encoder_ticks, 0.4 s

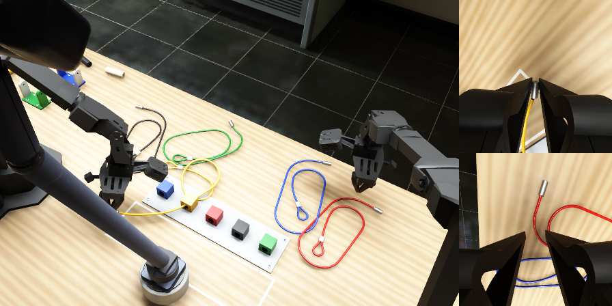R joints 29 15 102 0 66 -74, 403 -283 61, -5 -3 -100, -97 -22 6, 26. L joints 72 2 131 25 57 1, 73 192 36, -37 -1 -93, 77 56 -31, 9. Camera -313 -285 893, 59 28 -75, 47 -88 3
2374,2220,3212,2049,2798,1206,26,2871,2065,3535,2333,2694,2061,9

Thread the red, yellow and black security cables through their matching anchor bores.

2374,2220,3212,2049,2798,1206,26,2856,1964,3669,2363,2674,1876,0
